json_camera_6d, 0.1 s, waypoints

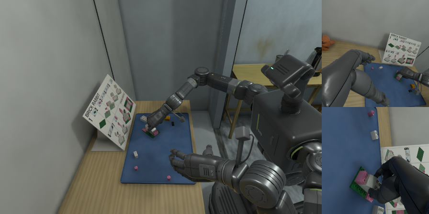R -51 125 1040, -29 49 82, -71 46 -53, 14, tips 13 27 124, 15 67 125, 7 45 63, -10 42 56, -22 42 51. L 95 136 549, -4 -10 99, 99 -14 3, 96, tips 15 12 123, 21 -106 124, 4 -106 125, -13 -107 122, -28 -104 102. Camera 789, -6 -78 -62
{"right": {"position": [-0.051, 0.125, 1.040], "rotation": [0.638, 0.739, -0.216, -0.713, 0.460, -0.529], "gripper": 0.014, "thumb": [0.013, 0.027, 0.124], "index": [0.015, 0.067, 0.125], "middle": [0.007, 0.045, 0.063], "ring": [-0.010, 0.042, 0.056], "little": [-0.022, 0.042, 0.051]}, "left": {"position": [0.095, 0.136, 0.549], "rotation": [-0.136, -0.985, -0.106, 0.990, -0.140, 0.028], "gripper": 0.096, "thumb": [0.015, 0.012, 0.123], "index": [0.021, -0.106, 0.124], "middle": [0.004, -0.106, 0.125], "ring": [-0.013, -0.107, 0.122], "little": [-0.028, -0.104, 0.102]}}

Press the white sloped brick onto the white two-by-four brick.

{"right": {"position": [-0.049, 0.133, 1.047], "rotation": [0.643, 0.734, -0.218, -0.712, 0.468, -0.524], "gripper": 0.000, "thumb": [0.017, 0.047, 0.118], "index": [0.018, 0.047, 0.118], "middle": [0.007, 0.044, 0.063], "ring": [-0.010, 0.043, 0.056], "little": [-0.021, 0.041, 0.052]}, "left": {"position": [0.094, 0.136, 0.549], "rotation": [-0.136, -0.985, -0.105, 0.990, -0.139, 0.028], "gripper": 0.096, "thumb": [0.015, 0.012, 0.123], "index": [0.021, -0.106, 0.124], "middle": [0.004, -0.106, 0.125], "ring": [-0.013, -0.107, 0.122], "little": [-0.028, -0.104, 0.102]}}
